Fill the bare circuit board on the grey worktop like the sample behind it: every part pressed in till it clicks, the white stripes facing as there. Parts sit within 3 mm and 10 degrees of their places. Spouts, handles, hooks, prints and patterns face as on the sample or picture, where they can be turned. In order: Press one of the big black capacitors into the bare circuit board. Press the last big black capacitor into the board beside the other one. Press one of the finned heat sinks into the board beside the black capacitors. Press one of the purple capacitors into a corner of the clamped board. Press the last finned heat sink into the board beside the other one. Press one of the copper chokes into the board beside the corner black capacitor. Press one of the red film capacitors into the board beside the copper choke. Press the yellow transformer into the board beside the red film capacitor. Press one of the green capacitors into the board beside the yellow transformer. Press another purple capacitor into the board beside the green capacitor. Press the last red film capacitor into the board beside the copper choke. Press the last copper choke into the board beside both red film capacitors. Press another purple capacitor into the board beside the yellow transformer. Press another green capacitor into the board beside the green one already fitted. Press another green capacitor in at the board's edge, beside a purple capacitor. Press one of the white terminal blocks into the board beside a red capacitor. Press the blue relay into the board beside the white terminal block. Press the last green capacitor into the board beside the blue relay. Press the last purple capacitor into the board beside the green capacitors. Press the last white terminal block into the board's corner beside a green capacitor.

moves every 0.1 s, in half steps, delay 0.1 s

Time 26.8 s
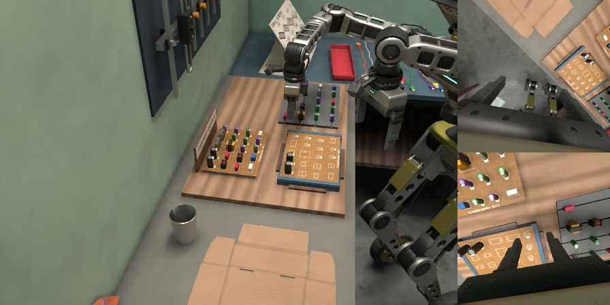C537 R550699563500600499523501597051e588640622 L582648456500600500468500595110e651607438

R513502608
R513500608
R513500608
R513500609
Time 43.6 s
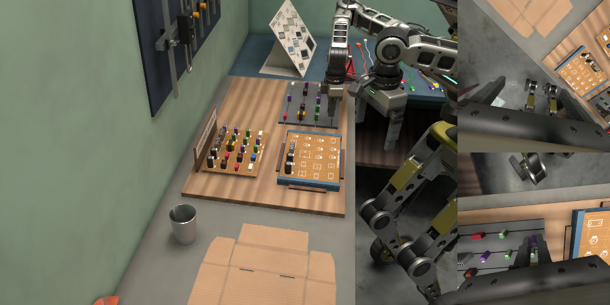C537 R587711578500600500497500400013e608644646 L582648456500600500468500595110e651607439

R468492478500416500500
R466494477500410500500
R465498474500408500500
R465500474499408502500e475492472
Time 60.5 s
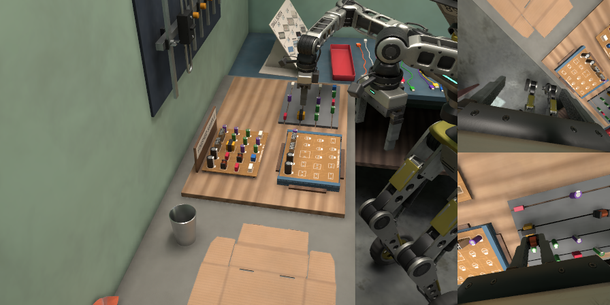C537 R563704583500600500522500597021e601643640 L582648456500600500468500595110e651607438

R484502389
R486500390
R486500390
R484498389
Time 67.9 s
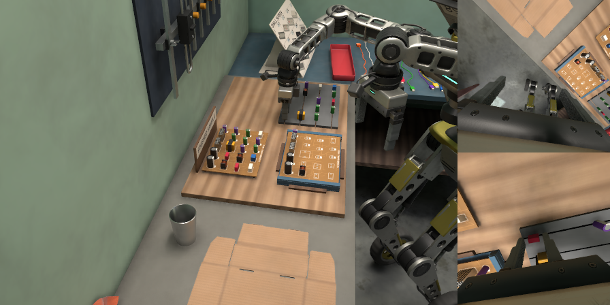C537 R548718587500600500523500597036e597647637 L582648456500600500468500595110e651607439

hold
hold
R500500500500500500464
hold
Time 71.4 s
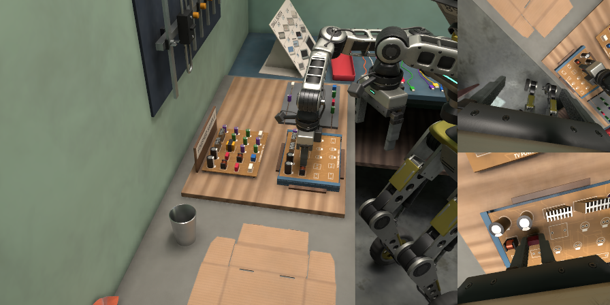C537 R555715515500600500522500597021e580645581 L583648456500600500468500595110e651607438

R499546502
R499548502
hold
hold
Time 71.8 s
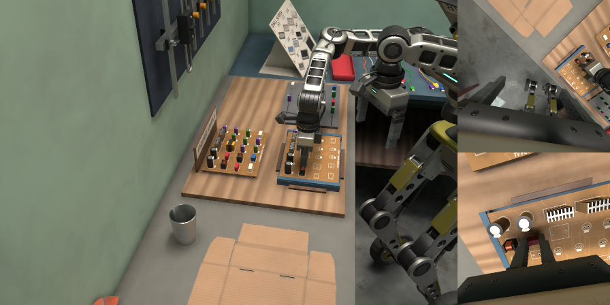C537 R555716515499600499522501597021e580646581 L583648456499600500468500595110e651607438

hold
R499520502
R499506502
R499502502
R499502502500500500510
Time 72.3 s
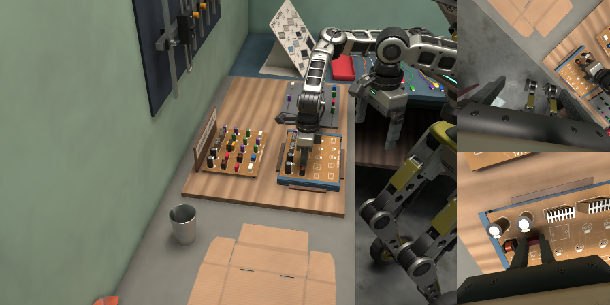C537 R555716515500600499522501597021e580646581 L583649456500600500468500595110e651607438

R500502500500500500507
hold
hold
hold
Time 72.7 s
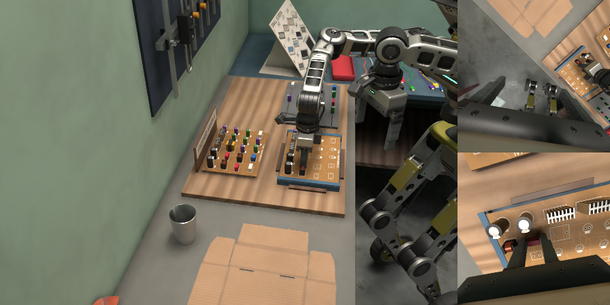C537 R555716515500600499522501598028e580646581 L582648456500600500468500595110e651607438

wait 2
R499474502
R500450506
R503442525e503462525
R506452548502500501519
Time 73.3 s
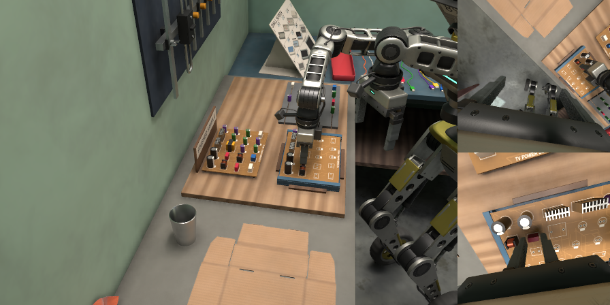C537 R555711515500600499522501597028e580644582 L582648456500600500468500595110e651607438

R508468575
R509484593
R511496602
R511500602501500498500
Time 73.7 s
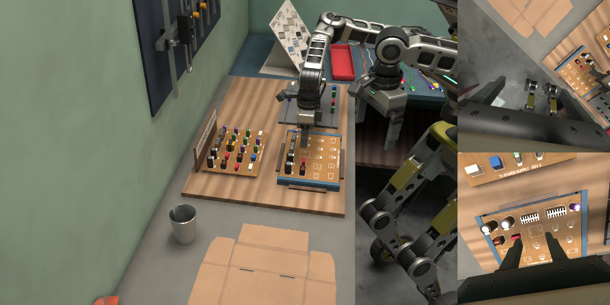C537 R556704530499600500522500597047e581638597 L582648456500600500468500595110e651607438

R511502602
R509502603
R510500604e540502591
R511500602e544506586
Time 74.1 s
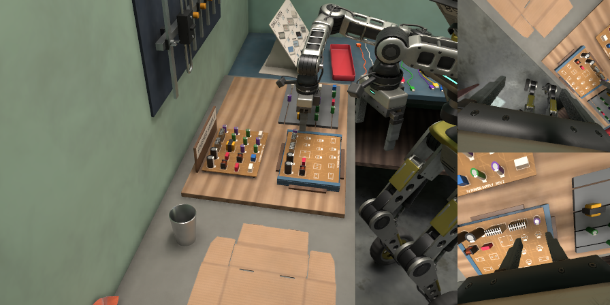C537 R558704552500600500522500598047e587639617 L582648456500600500468500595110e651607438

R511500602e548512581
R509504602e554518579
R510512595e551518565
R509522582
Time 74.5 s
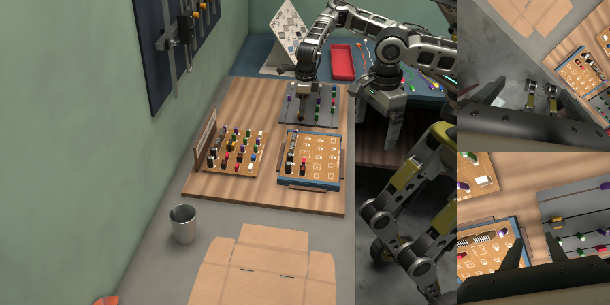C537 R561704573500600500522500598047e597641635 L582648456500600500468500595110e651607438

R506532552
R503532525
R501522509
hold
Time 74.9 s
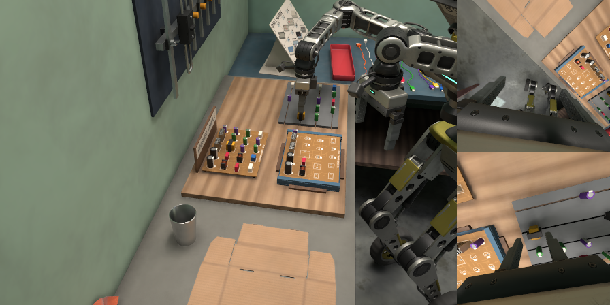C537 R562710585500600500522500597047e604645643 L582648456500600500468500595110e651607438

hold
hold
R501516498
R501532498
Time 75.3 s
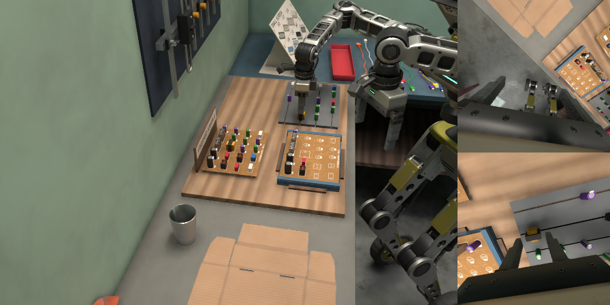C537 R562712586500600500522500597047e604646643 L582648456500600500468500595110e651607438

R501534498
R498524499
R500514500
hold
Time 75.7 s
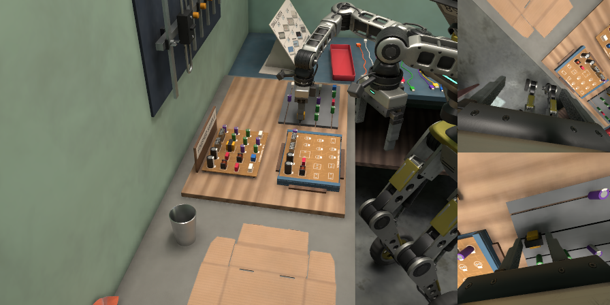C537 R562717586500600500522500597047e603647643 L582648456500600500468500595110e651607438

hold
R500500500500500500460
R500500500500500500460
R500500500500500500467
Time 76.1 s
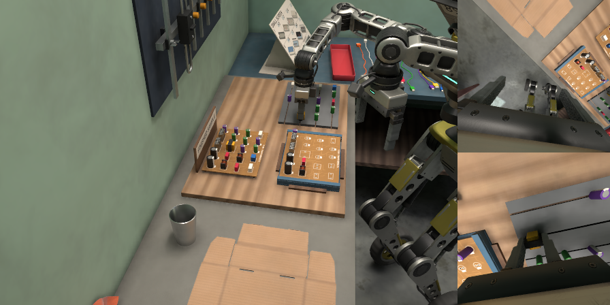C537 R562717586500600500522500597032e603647643 L582648456500600500468500595110e651607438

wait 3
R500472500
R499446497
R499434482
R498442462
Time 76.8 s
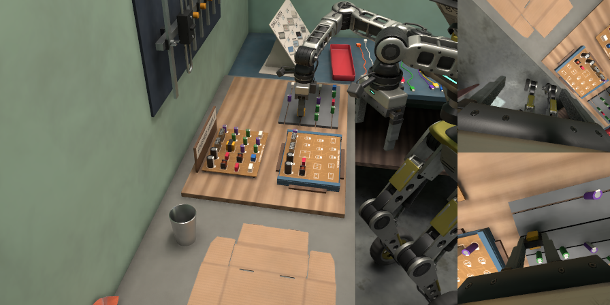C537 R562710585500600500522500597032e603645643 L582648456500600500468500595110e651607438

R494458432e462468456
R491478407e449466435
R492492395
R493500393
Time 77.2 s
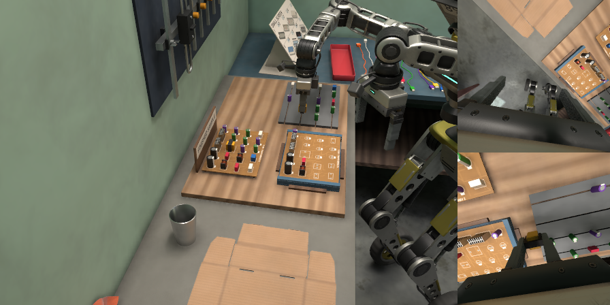C537 R561703570500600501522499597032e594639630 L582649456500600500468500595110e651607438

R491500392
R490500394
R492500395
R491504397e472496406
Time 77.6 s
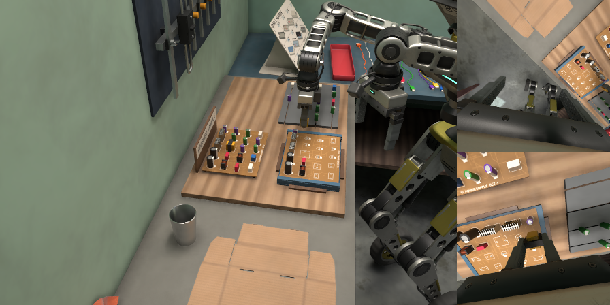C537 R559703550500600501522499597032e586638615 L582648456500600500468500595110e651607439

R494518406e479500411
R495532424
R495540455
R497538481
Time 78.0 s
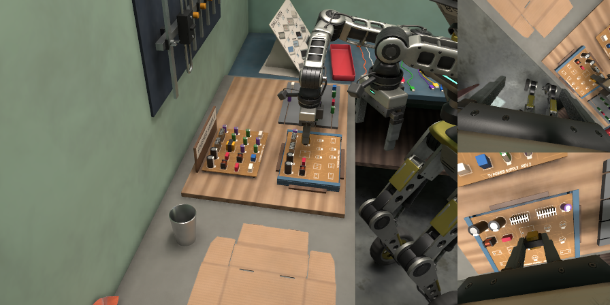C537 R558706530500600501522499597032e581638597 L582648456500600500468500595110e651607439

R500524496
hold
hold
hold
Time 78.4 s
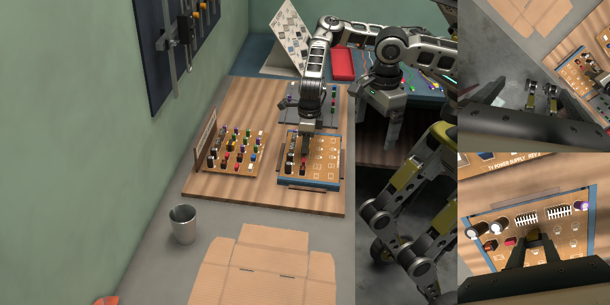C537 R558711527500600500522500597032e581641594 L582648456500600500468500595110e651607438

R499504502
R499510502
R501520503
R500524500
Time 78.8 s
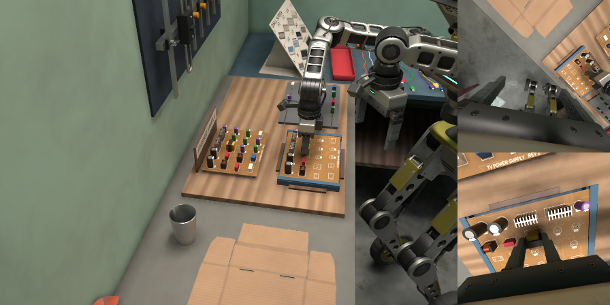C537 R558713528500600500522500597032e580642594 L582648456500600500468500595110e651607438

R500528500
R500536500
R500538500
hold
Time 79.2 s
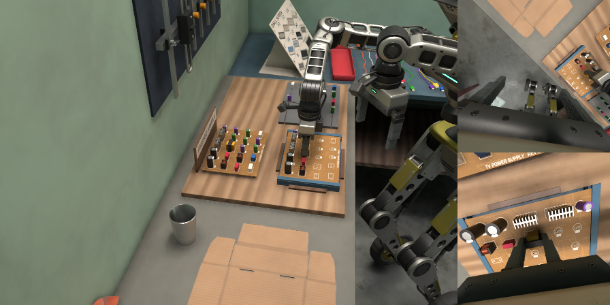C537 R558714528499600500522500597032e580643594 L583648456499600500468500595110e651607438

hold
hold
R500520500
R500504500
R500502500
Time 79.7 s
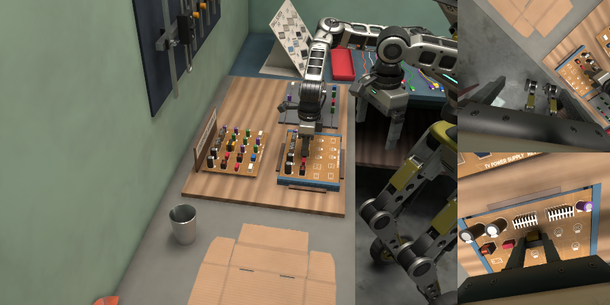C537 R558714528500600500522500597032e580643594 L583648456499600500468500595110e651607438

R500502500500500500510
R500502500500500500507
hold
hold
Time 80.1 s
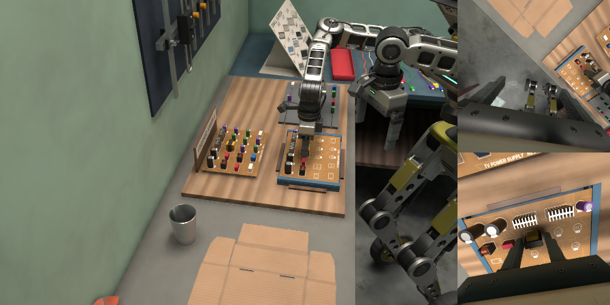C537 R558714528500600500523500597041e580643594 L582648456500600500468500595110e651607438

hold
hold
R500472500
R500446504500500500490
R508438523
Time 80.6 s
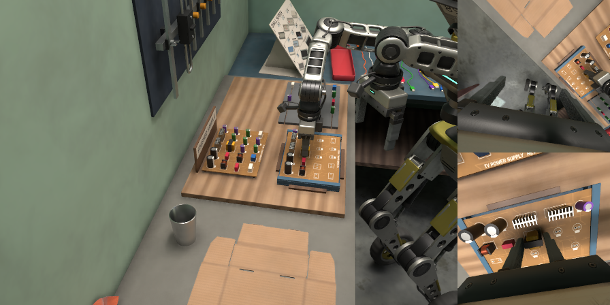C537 R558712528500600500522500597039e580642594 L582648456500600500468500595110e651607439

R517448546
R524466573
R530484593
R533496603e535498603
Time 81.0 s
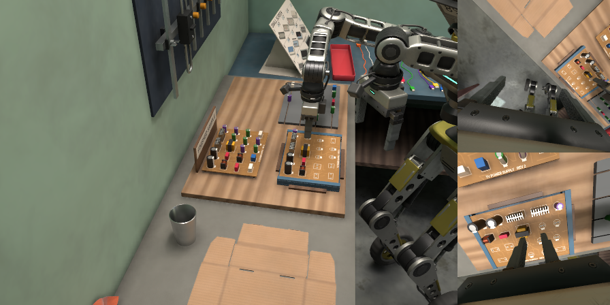C537 R561701537500600500522500597029e583637605 L582648456500600500468500595110e651607438

R535500603e542500600
R534502601e548506596
R533502603e556514595
R533504603
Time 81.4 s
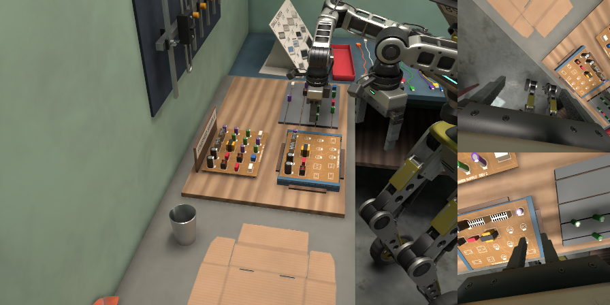C537 R568701558499600500522500597029e592637626 L582648456500600500468500595110e651608439

R532510598
R527526581
R520542561
R510548532
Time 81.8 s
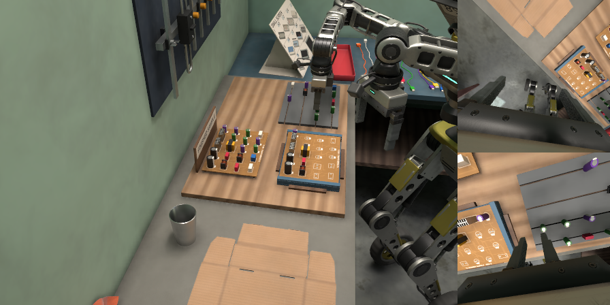C537 R574703579500600500522500597029e605643644 L582648456500600500468500595110e651607438

R504542510
R500524500
R500508500
hold
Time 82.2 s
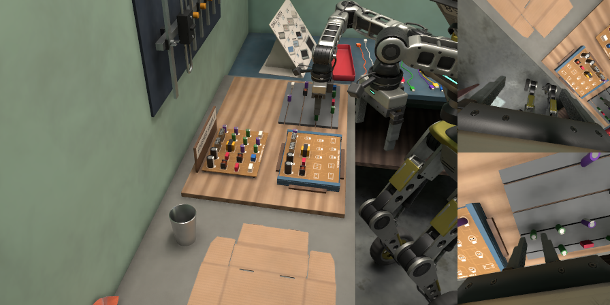C537 R576712583500600500522500597029e608647647 L582648456500600500468500595110e651607438

R500500500
R500502500
R500518500
R500532500
R500534500
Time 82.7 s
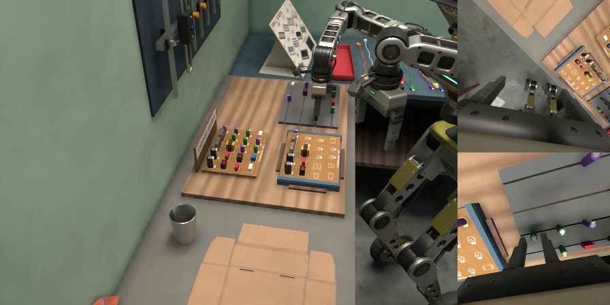C537 R576713583500600500522500597029e607647647 L582648456500600500468500595110e651607438

R500524500
R501514498
hold
hold
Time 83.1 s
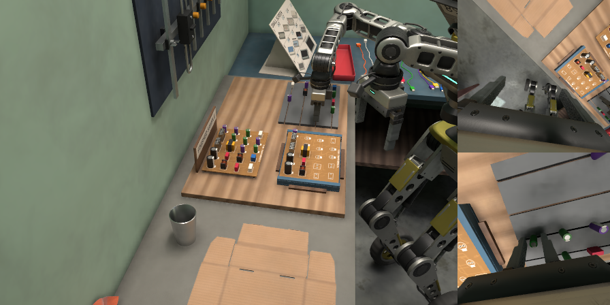C537 R576718583500600500523500597029e607648646 L582648456500600500468500595110e651607438

R500500500500500500471
hold
hold
hold
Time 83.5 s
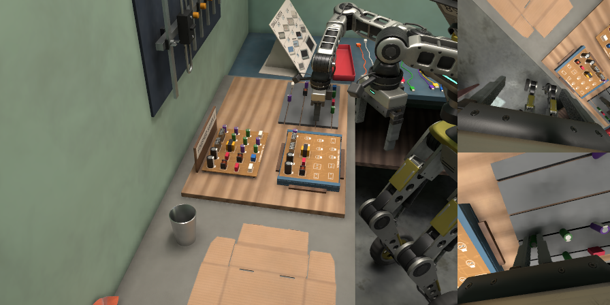C537 R576719583500600500523500597013e606648646 L582648456500600500468500595110e651607438

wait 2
R497476497
R495454487
R486452461e471472471
R478464434e450466449
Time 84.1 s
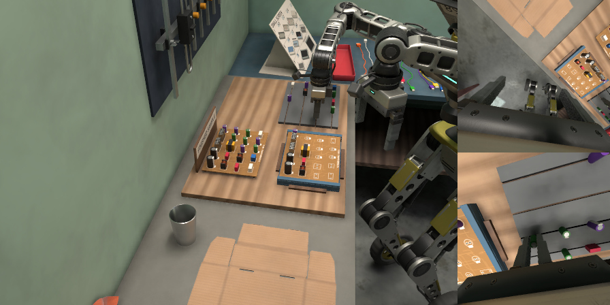C537 R575714581500600500523500597013e606647646 L582648456500600500468500595110e651607438

R469480413e437470428
R466492405e435480416
R463500402e440484410
R464502400497498501500e449488409
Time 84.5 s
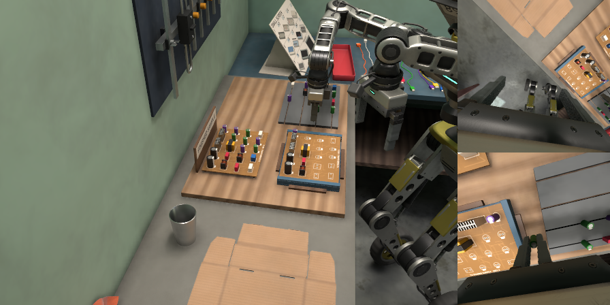C537 R569709565500600501523499597013e594641631 L582648456500600500468500595110e651607438

R468504406
R470508416
R478516439
R487520464
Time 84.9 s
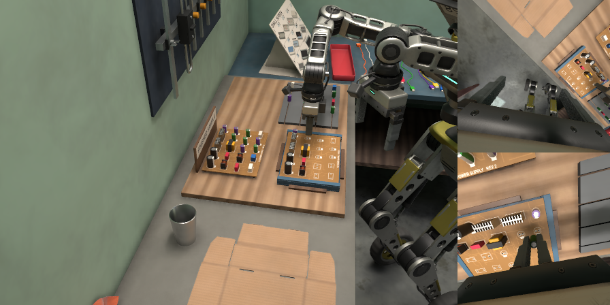C537 R562710545500600500522500598013e584640612 L582648456500600500468500595110e651607439

R493514486
R497506497
R500502500
hold
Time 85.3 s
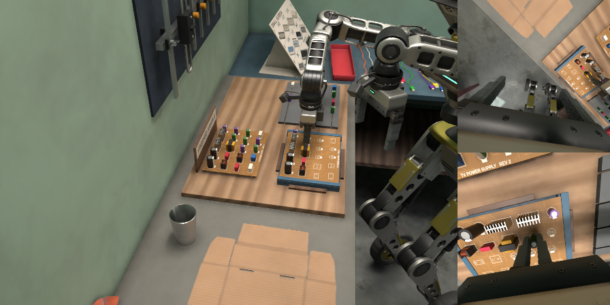C537 R560713540500600500522500598013e583641607 L582648456500600500468500595110e651607439

hold
hold
R500504500
R500512500
R500520500
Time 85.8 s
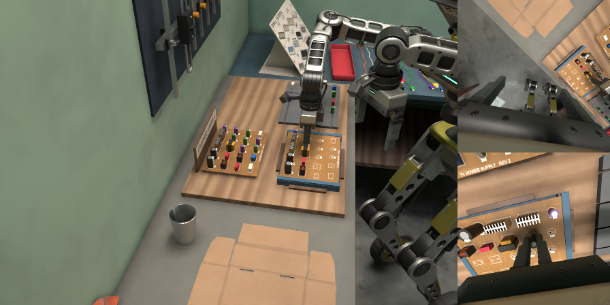C537 R561713540500600500522500598013e583642607 L582648456500600500468500595110e651607439

R500524500
R499534502
R500542500
R500536500
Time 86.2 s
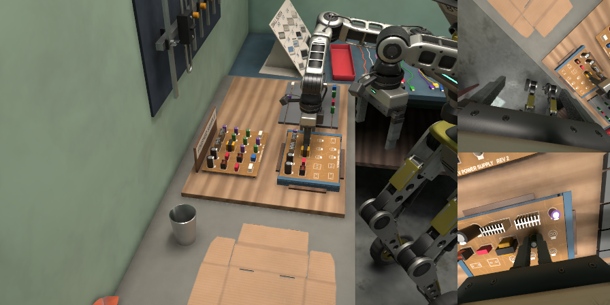C537 R561716540499600499522501598014e582643607 L583648456499600500468500595110e651607439

hold
hold
R501518503
R501506503
R500502500
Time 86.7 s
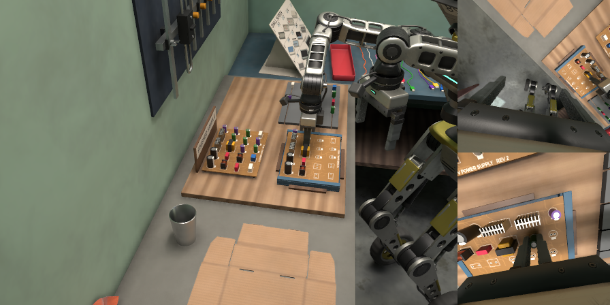C537 R561716540499600500522501598013e582643607 L583649456500600500468500595110e651608438

R500502500501500498510
R500502500501500498507
hold
hold
